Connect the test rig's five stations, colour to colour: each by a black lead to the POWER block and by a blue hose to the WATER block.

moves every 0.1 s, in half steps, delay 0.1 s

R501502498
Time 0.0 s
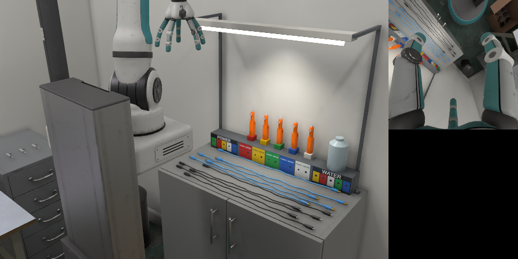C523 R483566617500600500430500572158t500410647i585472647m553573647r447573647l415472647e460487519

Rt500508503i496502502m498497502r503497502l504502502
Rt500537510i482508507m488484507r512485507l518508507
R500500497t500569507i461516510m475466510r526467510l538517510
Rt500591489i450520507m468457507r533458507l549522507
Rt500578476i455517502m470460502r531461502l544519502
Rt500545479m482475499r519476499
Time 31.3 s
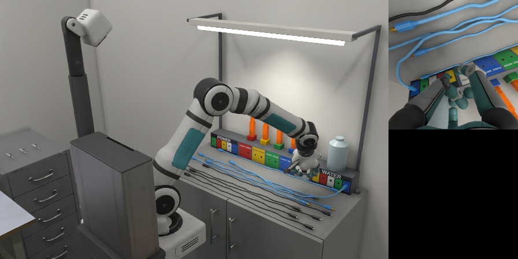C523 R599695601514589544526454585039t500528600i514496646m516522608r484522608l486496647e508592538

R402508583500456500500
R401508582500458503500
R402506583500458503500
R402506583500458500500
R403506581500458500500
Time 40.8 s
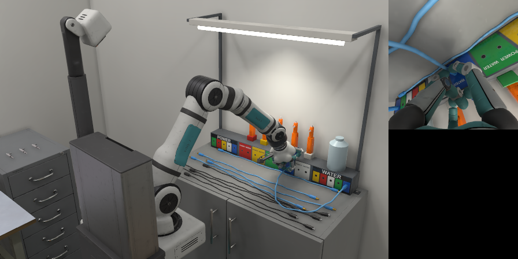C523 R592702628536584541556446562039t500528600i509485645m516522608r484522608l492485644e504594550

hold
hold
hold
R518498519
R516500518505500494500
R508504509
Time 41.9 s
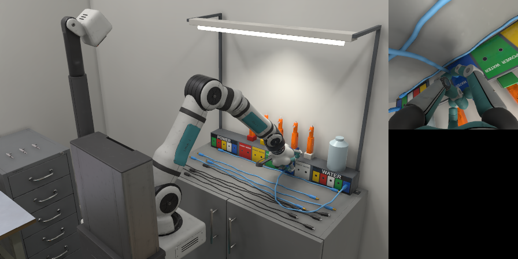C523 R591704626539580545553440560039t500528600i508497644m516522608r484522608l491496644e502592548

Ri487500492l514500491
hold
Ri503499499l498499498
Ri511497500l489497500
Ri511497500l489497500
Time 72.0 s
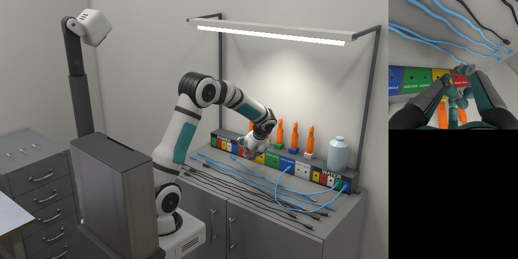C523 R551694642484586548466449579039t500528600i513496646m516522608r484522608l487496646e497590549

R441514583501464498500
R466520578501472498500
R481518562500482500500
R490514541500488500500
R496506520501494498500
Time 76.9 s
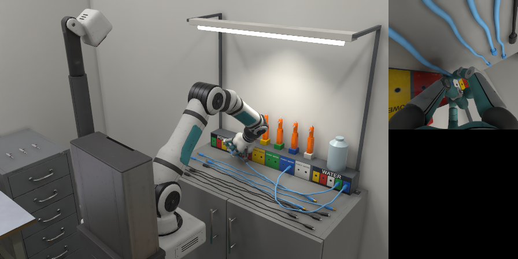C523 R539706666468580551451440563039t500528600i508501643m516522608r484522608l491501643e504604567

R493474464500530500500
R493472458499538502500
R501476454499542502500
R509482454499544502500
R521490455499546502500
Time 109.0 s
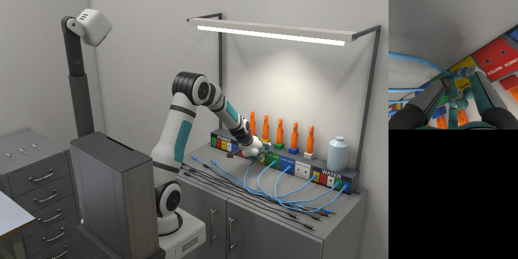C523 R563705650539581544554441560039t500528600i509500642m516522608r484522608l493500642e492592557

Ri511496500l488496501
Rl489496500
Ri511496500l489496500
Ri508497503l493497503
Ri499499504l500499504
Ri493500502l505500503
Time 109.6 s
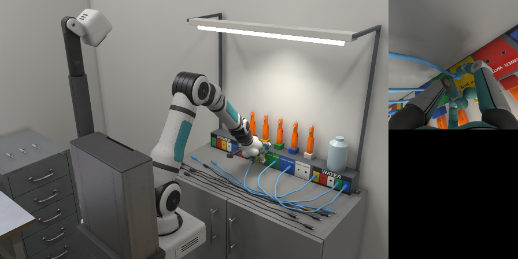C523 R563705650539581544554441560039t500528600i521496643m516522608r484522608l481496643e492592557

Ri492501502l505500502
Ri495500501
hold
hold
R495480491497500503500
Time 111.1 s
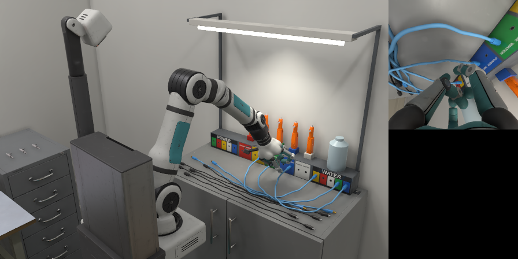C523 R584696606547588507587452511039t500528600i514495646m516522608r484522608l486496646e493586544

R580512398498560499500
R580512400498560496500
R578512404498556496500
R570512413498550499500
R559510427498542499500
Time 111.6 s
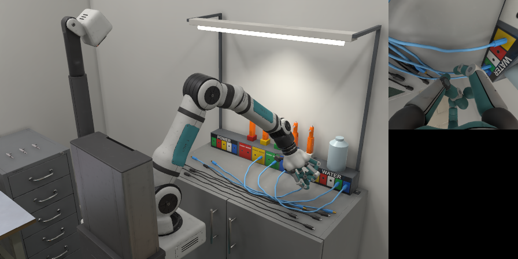C523 R603699581546587483582451469039t500528600i514495646m516522608r484522608l486496646e503591544

R542508444497532497500
R529504461497522497500
R515502481500510497500
hold
R497500500500500500500
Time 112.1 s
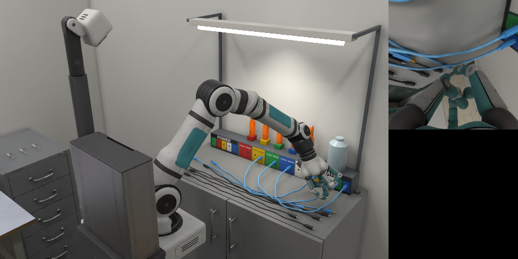C523 R614700567540587470570450449039t500528600i514495646m516522608r484522608l486496646e511596544

hold
R500502500
R500502500501502498500
R491502505503510500500
R483502512507520501500
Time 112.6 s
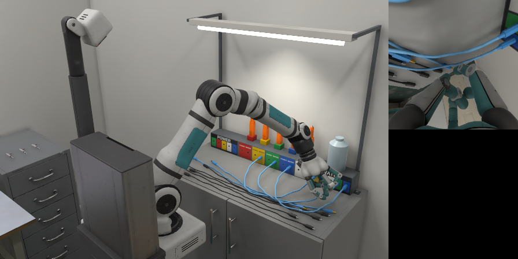C523 R613700568539587470568451446039t500528600i514495646m516522608r484522608l486496646e511596544

R476502517511530499500
R472502519513534497500
R471504520513536497500
R471504520513536497500
R471504520513536497500
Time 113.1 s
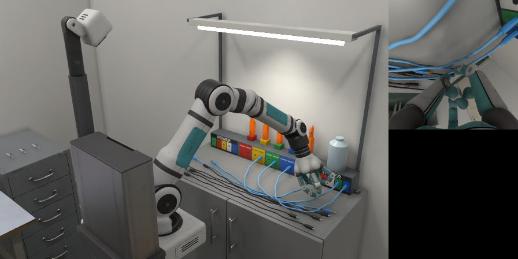C523 R606701573531590469546457422039t500528600i514495646m516522608r484522608l486496646e510596547

R471504520513534497500
R473510517511534496500
R477516512508532496500
R485526506504528498500
R494534501501524498500
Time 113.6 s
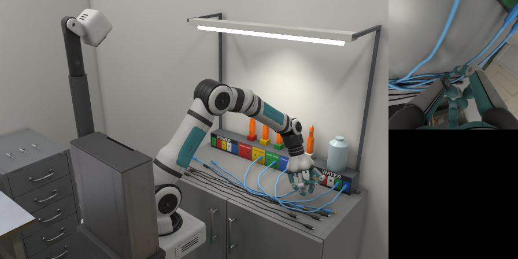C523 R600704577525591468520463409039t500528600i514495646m516522608r484522608l486496646e509596548

R502532488501520498500
R505524478500514500500
R507512472500508500500
R511502470
R512498469
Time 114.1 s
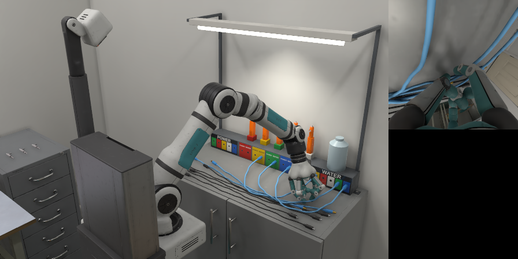C523 R600710573521591465507463407039t500528600i514495646m516522608r484522608l486496646e513600550

R511498470
R510500475
R506506479
R502510488
R497510497
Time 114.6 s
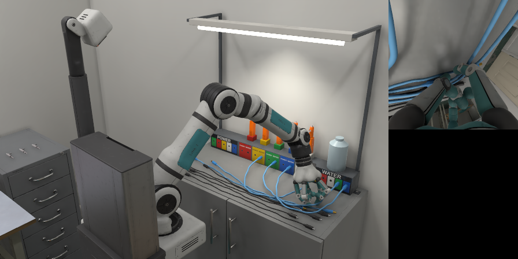C523 R603710567521591465507463407039t500528600i514495647m516522608r484522608l487496646e514599547

R491508508500498500500
R485506516500496500500
R481504523500494500500
R480502528500494500500
R482502529500492500500
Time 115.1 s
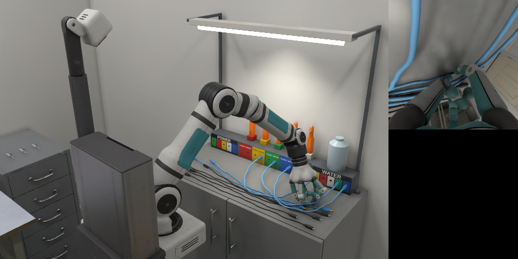C523 R600711571522591466510463408039t500528600i514495646m516522608r484522608l489499644e513599548

R483502530500488500500
R485502531500486500500
R488502531502484501500
R488502531502484501500
R489502530500486500500
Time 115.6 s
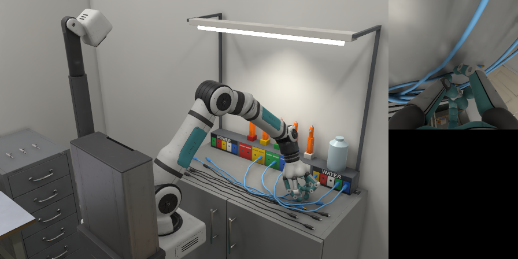C523 R596711580526591469522463410039t500528600i514495646m516522608r484522608l489499645e510598550

R490502528501484498500
R491502527501484498500
R491502527500484500500
R491502527500484500500
R494502523502486501500
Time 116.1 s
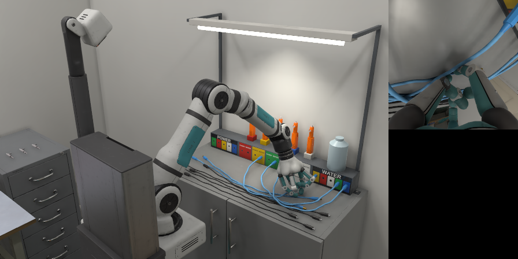C523 R594711588531591473535463414039t500528600i513496646m516522608r484522608l489499645e508597553

R494502521502490501500
R496496515500494500500
R498484506
R500468497499498502500
R502456491493498502500
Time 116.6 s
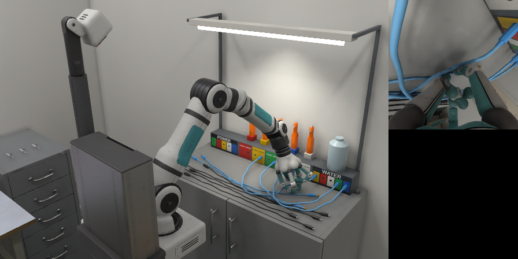C523 R593707591532591475541463417039t500528600i513496646m516522608r484522608l487496646e506596553

R504462480483496505500
R504474470475492508500
R505484471475494508500
R503490477481496508500
R501496486489496504500
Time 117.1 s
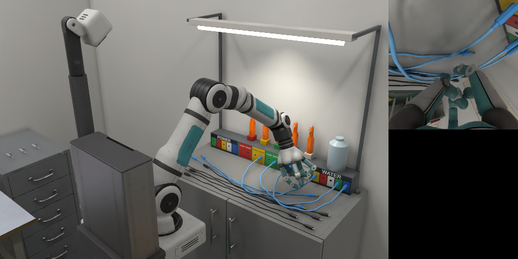C523 R594700586528588461547452426039t500528600i513496646m516522608r484522608l487496646e506597553

hold
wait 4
R498502499
hold
R500502500
hold
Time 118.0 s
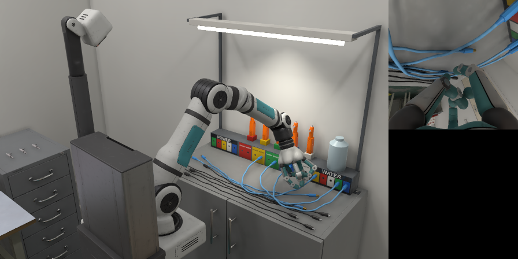C523 R594699584528587459549450429039t500528600i513496646m516522608r484522608l487496646e507597554

hold
R501502498500492500500
R506502499500482500500
R510502500500472500500
R512502502500462500500
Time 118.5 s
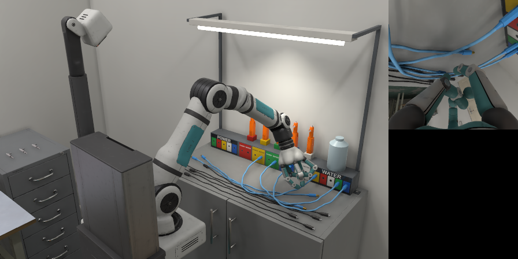C523 R595700585532587461556450434039t500528600i513496646m516522608r484522608l487496646e506597553

R514502501500456500500
R516502503501452498500
R517504501501450498500
R517502501500452500500
R514502501502458501500
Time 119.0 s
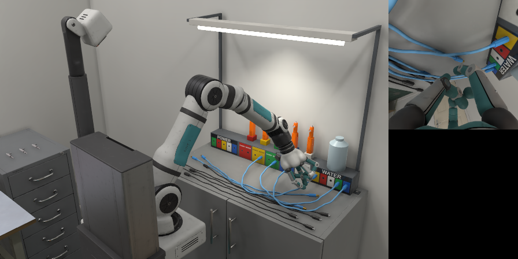C523 R600700586545586479579450464039t500528600i513496646m516522608r484522608l487496646e503592548

R512502502502466501500
R508502499500476500500
R506502499501484498500
R503502500501492498500
hold
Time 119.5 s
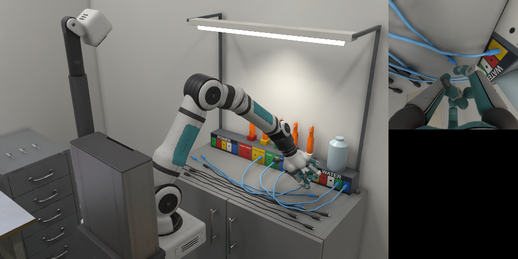C523 R603700587549587491585450485039t500528600i513496646m516522608r484522608l487496646e502591545

hold
hold
R500522500500498500500
R502544501
R503550500500498500500
R502542501
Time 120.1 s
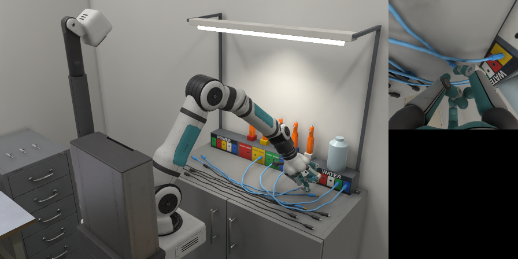C523 R603705587549587492585450486039t500528600i513496646m516522608r484522608l487496646e504592546

R500532500
R498526499
hold
R500510497i500496501l499497502
Ri500493502l498494503
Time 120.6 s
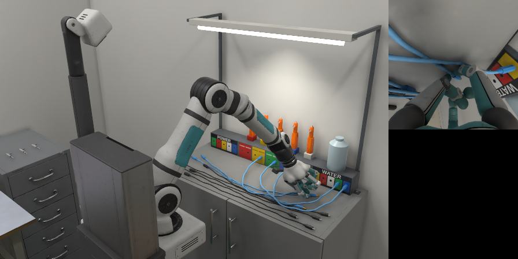C523 R603712588550586492585450486039t500528600i513499646m516522608r484522608l487498645e507594548

Ri500490503l497491504
Ri487497497l510498498
Ri477503484l523504484
Ri480503485l521504484
Ri484501488l517502487
Ri485499490l515499490
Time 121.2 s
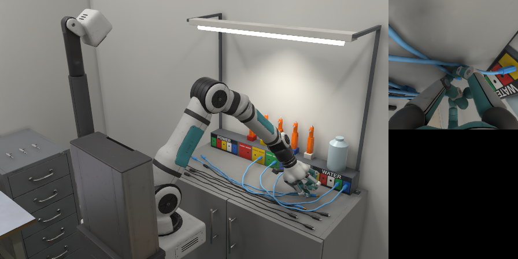C523 R603713588550586492585450486039t500528600i508500643m516522608r484522608l492500643e507595548

Ri485498491
Ri486498491
Rl515499491
hold
Ri486499492l514499491
R498504499
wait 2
Ri480504485l519504485
Ri479504484l520504484
hold
Ri480501485l520501486
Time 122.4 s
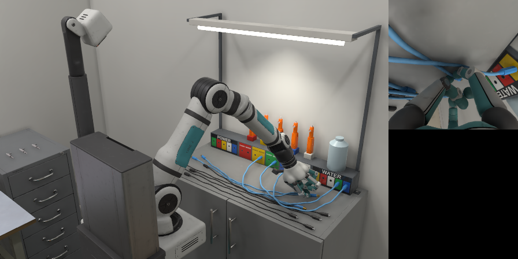C523 R603713588549587492585450486039t500528600i508502643m516522608r484522608l492502643e507595548

hold
Rl519500486
hold
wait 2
R500480500
R501458498500496500500
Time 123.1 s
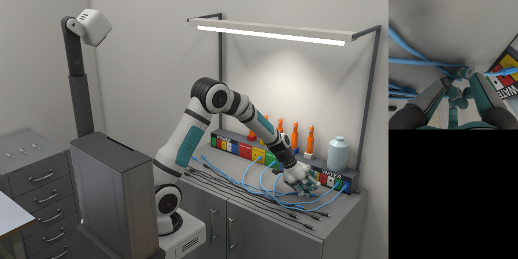C523 R603712587549587492586450487039t500528600i508502642m516522608r484522608l492502642e507595548

R503448500500480500500
R504452501500466500500
R504462501500460500500
R504474498500456500500
R504488498500456500500
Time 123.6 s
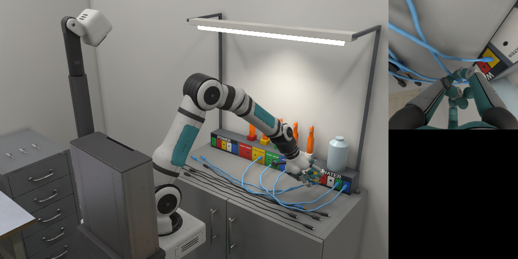C523 R604700588550587505586450509039t500528600i508501642m516522608r484522608l492501642e501590542

R504496498500458500500
R506500499500460500500
R507502498500462500500
R507504498500462500500
R506504499500460500500
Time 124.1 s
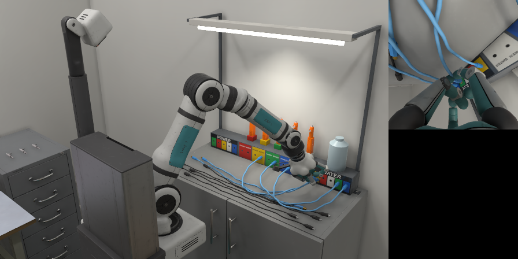C523 R606699588543587525575450544039t500528600i508501642m516522608r484522608l492501642e502589537

R507504503500458500500
R519514515500462500500
R530526527500470500500
R529530531502482501500
R524526524500492500500
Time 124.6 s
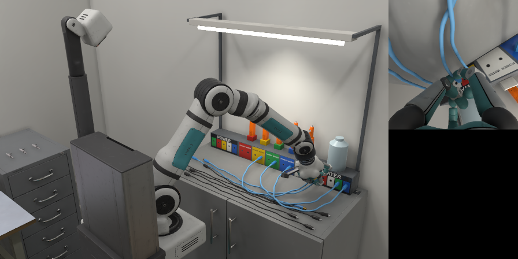C523 R611703593534587536559450563039t500528600i508501642m516522608r484522608l492501642e509593537

R513516516500496500500
R503506505
hold
hold
R506498505499500502500
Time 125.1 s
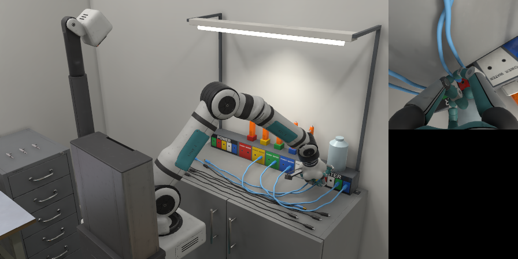C523 R614706596533587537558450565039t500528600i508501642m516522608r484522608l492501642e514596540

R511498512495500503500
R510500510
R506500505
R503500503
R505500504
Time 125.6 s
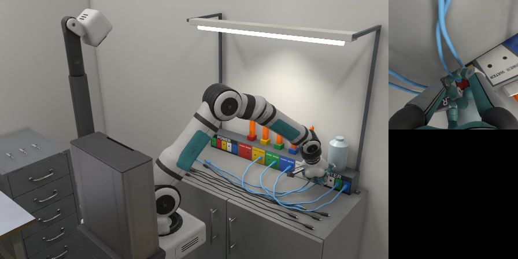C523 R616705598531588535559453566039t500528600i508501642m516522608r484522608l492501642e516598541

R505498504
R505498504
R505498504
hold
hold
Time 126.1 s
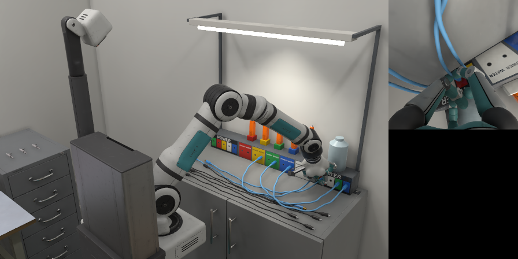C523 R617705599531588535559453566039t500528600i508499643m516522608r484522608l492499643e516599542

hold
R505500504505500497500
R508498506508500493500
R511498509509500492500
R512496510510500490500
R511496512510500490500
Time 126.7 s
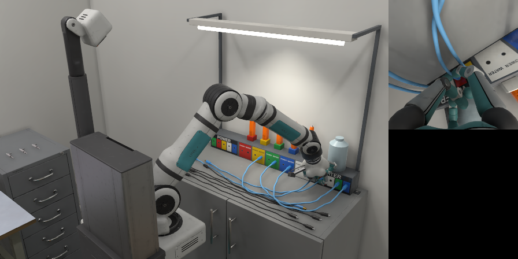C523 R617704600534586539557448564039t500528600i508496643m516522608r484522608l492496643e516598541

R511498512510500490500
R516496513508500491500
R516496515505500494500
R516496518505502494500
R518496519505502494500
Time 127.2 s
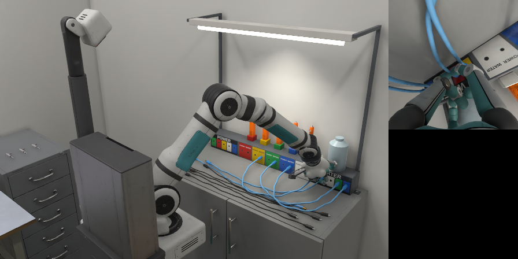C523 R619703601539581544554441560039t500528600i508491644m516522608r484522608l492491643e516598540

R519494521508500493500
R521496522510500490500
R522496523512500489500
R524496524509500489500
R519498521506500492500
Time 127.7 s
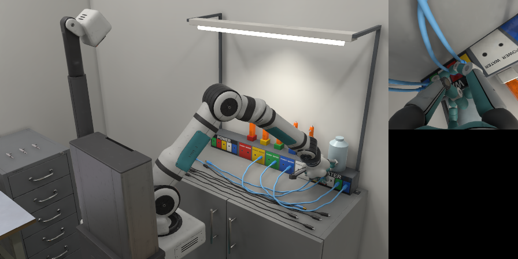C523 R620702602542576549551435557039t500528600i508487643m516522608r484522608l492486644e516598540

hold
hold
R518498522
R518500522505502494500
R510506513
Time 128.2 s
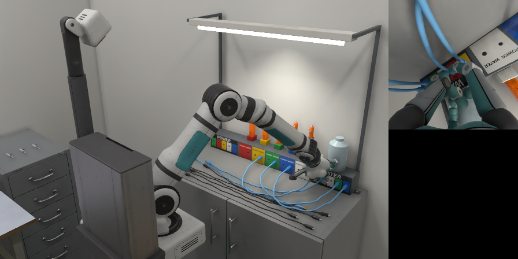C523 R621702603543575550550434556039t500528600i508485643m516522608r484522608l492485644e516598540

R502512501
R495514493
R492514491
R494510495
hold
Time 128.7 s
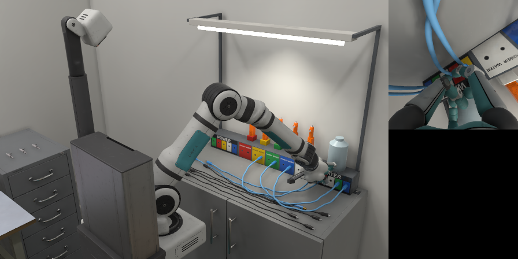C523 R619705601545573551549432555039t500528600i508499642m516522608r484522608l491498643e515597539

hold
hold
Ri511496501l489496500
Ri511496500
Rl489495500
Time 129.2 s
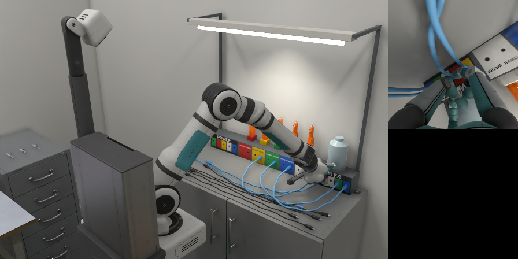C523 R618705600546573551549432554039t500528600i509500642m516522608r484522608l491499642e515597539

Ri512495502l492497502
Ri505497506l501500503
Ri500498504l506501502
Ri497499503l508501502
Ri501497504l504500502
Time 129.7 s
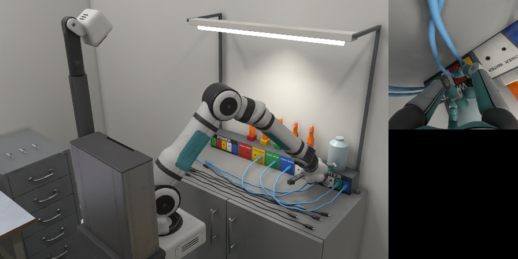C523 R619705600546573551549431554039t500528600i513498642m516522608r484522608l482495645e515597539

Ri502497505l502500502
Ri503497504
hold
Ri503497502
R498502499i505494503
R495492496497498503500i506492504
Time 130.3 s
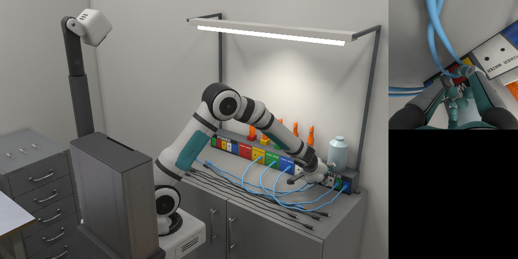C523 R618705600546573551549432554039t500528600i511498645m516522608r484522608l486496647e515597539

R492484494492498507500i504495503
R492478494491500508500i501499501
R487474494491500508500
R460470499486490511500i498503499
R428470506480480515500i499502499
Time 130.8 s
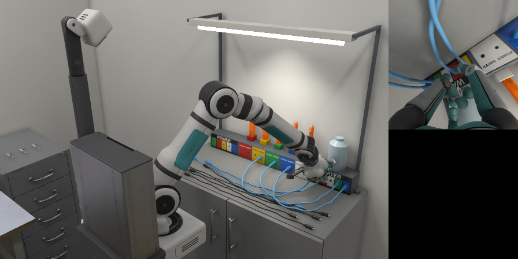C523 R616700599541578547552438558039t500528600i515494648m516522608r484522608l486496647e512595538

R406476521480470512500i499501499
R391486536484464510500
R387496550489460507500
R390502560496456502500
R390506563499456502500
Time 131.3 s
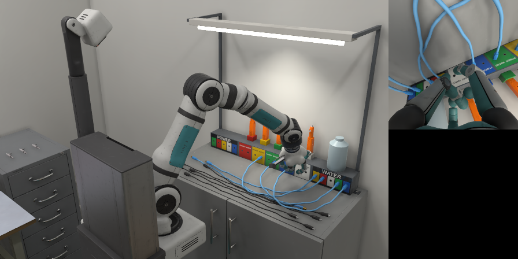C523 R590695607520588542537453580039t500528600i513496647m516522608r484522608l486496647e501588538

R392508564500458503500
R394508564500458503500
R394508564502458501500
R393506563500456500500
R393506563500458500500
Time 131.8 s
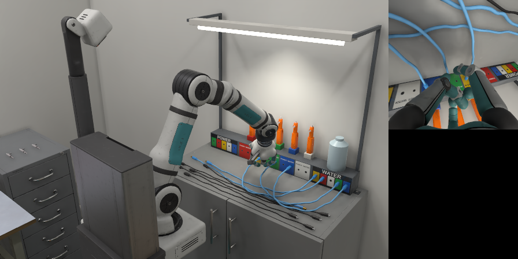C523 R560696625502589546503454589039t500528600i513496647m516522608r484522608l486496647e493586542

R394508564502458501500
R394508564500458503500
R396506562499458502500
R398506559500460500500
R412506552502466501500
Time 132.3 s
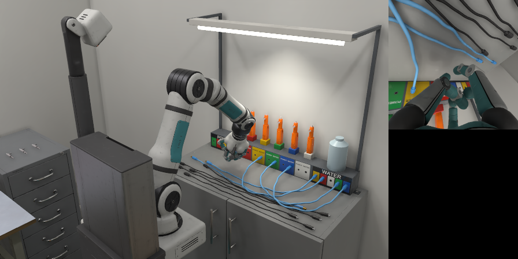C523 R530698643483589542467455583039t500528600i513496647m516522608r484522608l486496647e488587549

R426506543502470501500
R448504533502478501500
R465502521500486500500
R482502509500492500500
R493502502
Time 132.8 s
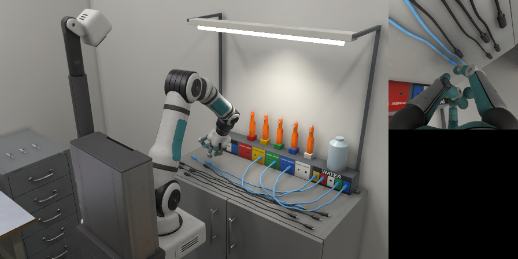C523 R511699655474589536447455572039t500528600i513496647m516522608r484522608l486496647e486589557

hold
hold
hold
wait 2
R503500497
hold
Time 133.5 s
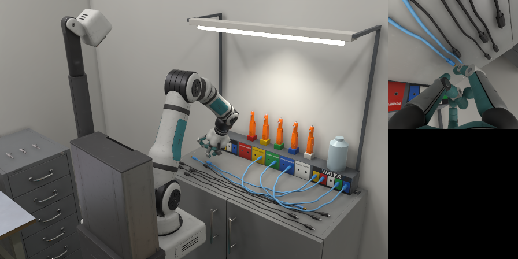C523 R511699655473589536447455571039t500528600i513496647m516522608r484522608l486496647e486589557

hold
R498500499
hold
R500512500500496500500
R501532506500488500500
R502544510502484501500
R502544507502488501500
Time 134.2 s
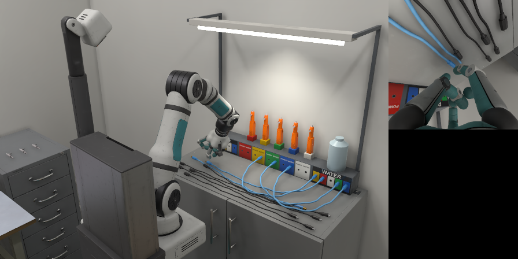C523 R511703656471589534442455568039t500528600i513496647m516522608r484522608l486496647e488592561

R502534504500492500500
R502522501
R502514501
R504508501
R504506501
